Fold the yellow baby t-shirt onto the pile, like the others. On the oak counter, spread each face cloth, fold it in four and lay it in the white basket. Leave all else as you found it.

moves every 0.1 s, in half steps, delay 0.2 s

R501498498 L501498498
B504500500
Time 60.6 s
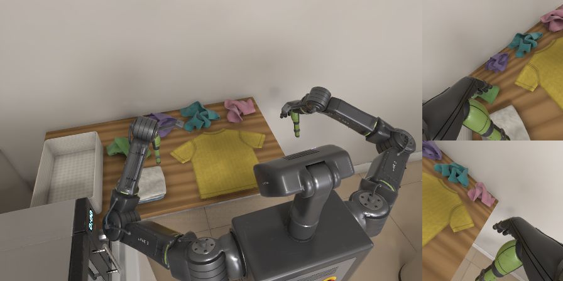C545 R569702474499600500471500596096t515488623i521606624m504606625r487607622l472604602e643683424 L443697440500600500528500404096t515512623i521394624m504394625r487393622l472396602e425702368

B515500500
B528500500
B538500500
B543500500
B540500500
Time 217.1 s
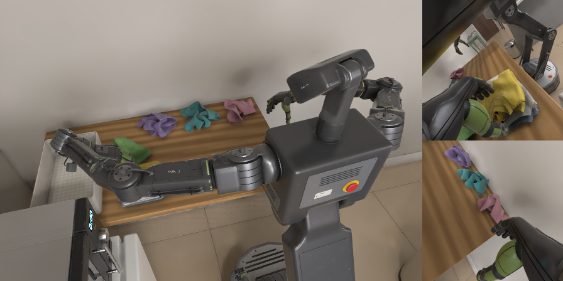C545 R562712500500600500432500574084t515497625i521596626m504597625r487597621l472596607e656675485 L408712426511599502403511477069t525491626i521405625m504408626r487410622l473411609e437666379

Lt498431456i503477483m501463482r496462482l489471479
Lt485457470i501490491l492480482
Lt484481488i501493493m500490491r499490491
Lt491494498m500493493r499494493
L510498499500498500500m500494494
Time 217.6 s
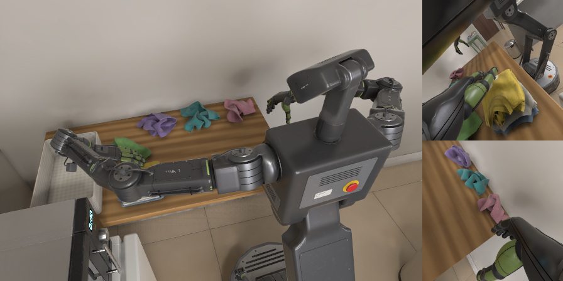C545 R562712500500600500432500574084t515497625i521596626m504597625r487597621l472596607e656675485 L408712426511599502403511477027t562400576i526361601m504354609r483361604l461381590e437666379

L538498502503486499500m500497497
L571496506505474496500r500499499
L587494507504470493500
L589496508505470491500
L584498509505468491500
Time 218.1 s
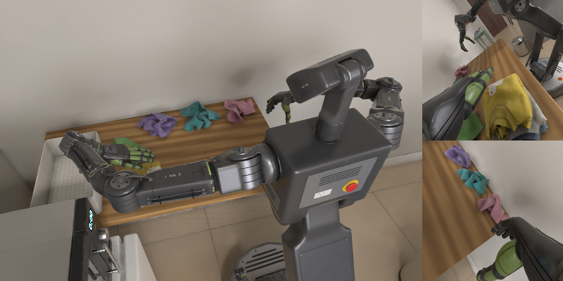C545 R562712500500600500432500573084t515497625i521596626m504597625r487597621l472596607e656675485 L418713427512599505407513465030t556396575i527356597m504347602r482355597l461380589e438662368

L579498509505468491500
L570498508507468493500
L562498505507468493500e525472452
L552498504505468491500
L540498503507468493500
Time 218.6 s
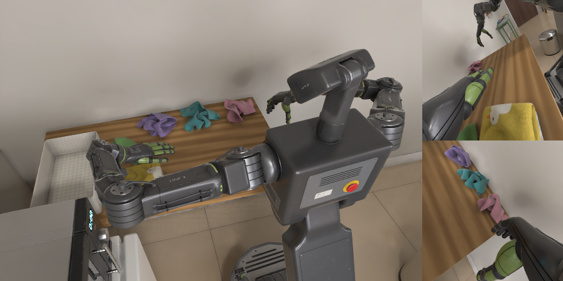C545 R562712500500600500432500574084t515497625i521596626m504597625r487597621l472596607e656675485 L437713430515598513421520442030t556396575i527356597m504347602r482355597l461380589e444650351

L526498500506470494500
L515498498506470494500
L508500498508470495500e523498467
L506500499508470498500e525514459
L504500498510470499500
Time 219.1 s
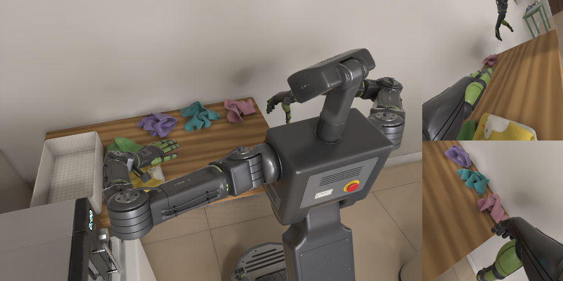C545 R562712500500600500432500574084t515497625i521596626m504597625r487597621l472596607e656675485 L447713431516596523445528421030t556396575i527356597m504347602r482355597l461380589e451644341

L504502498510470499500e526512462
L504506498507468500500
L503504499507468500500e525518471
L503506499508470498500
L503506499510470499500e525524471
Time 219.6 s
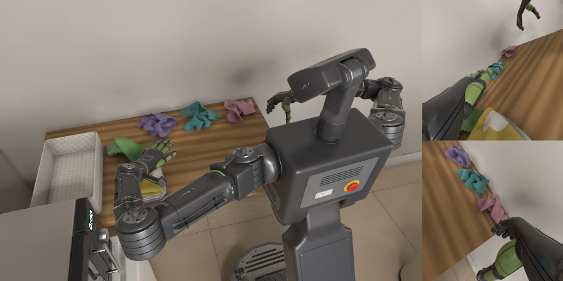C545 R562712500500600500432500573084t515497625i521596626m504597625r487597621l472596607e656675485 L446714431508594534471535411030t556396575i527356597m504347602r482355597l461380589e457647331

L503508499509470501500
L504508500507470500500e520518479
L503510499507470500500e519518481
L503510502510470499500e514512485
L503512502508470498500
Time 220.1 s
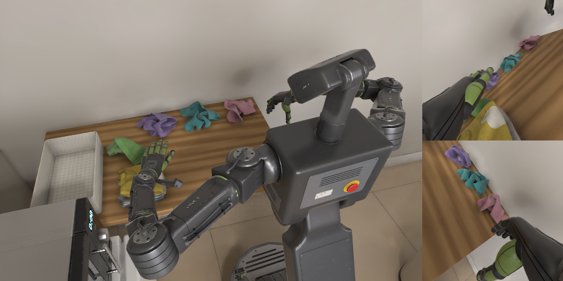C545 R562712500500600500432500573084t515497625i521596626m504597625r487597621l472596607e656675485 L446717431498590543498543410030t556396575i527356597m504347602r482355597l461380589e464653324

L502512501507470500500e502504501
L502512501507470500500
L500512500509470501500
L482514496508472502500
L461518490507474504500
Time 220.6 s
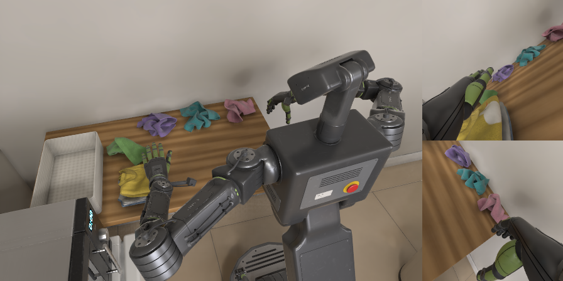C545 R562712500500600500432500574084t515497625i521596626m504597625r487597621l472596607e656675485 L446720432486587548524550417030t556396575i527356597m504347602r482355597l461380589e465655322

L441522485507474504500
Re498500499 L430526480507474504500e504538498
L428528479507474504500e503542499
L434534481505474503500e499540502
L448542482503478502500e495538509
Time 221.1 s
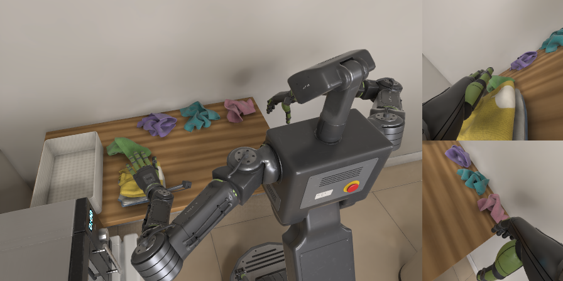C545 R562712500500600500432500573084t515497625i521596626m504597625r487597621l472596607e656675485 L433726429472583548541555428030t556396575i527356597m504347602r482355597l461380589e465662322

L464544482502484504500
L483528490502492501500
L498508496500498500500
hold
hold
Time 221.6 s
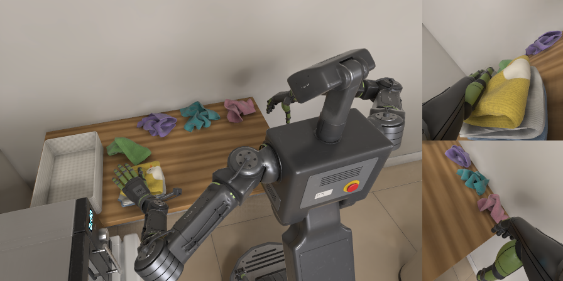C545 R562712500500600500432500574084t515497625i521596626m504597625r487597621l472596607e656675485 L419736425463581546551559438030t556396575i527356597m504347602r482355597l461380589e464671324

hold
L502502501
L504508500
L506512501
L506512501
L506512501e490500508
